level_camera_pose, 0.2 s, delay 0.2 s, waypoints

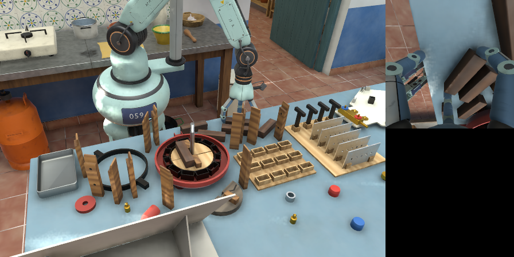R 184 664 984, -1 100 -6, -16 -6 -99, 103, tips 0 -56 148, 56 26 147, -55 26 147. Base. Camera 687, 0 59 81, 100 -1 0
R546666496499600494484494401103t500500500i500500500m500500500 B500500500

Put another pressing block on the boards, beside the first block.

R545652496500600495485495401088i484496501m516496501 B499500500
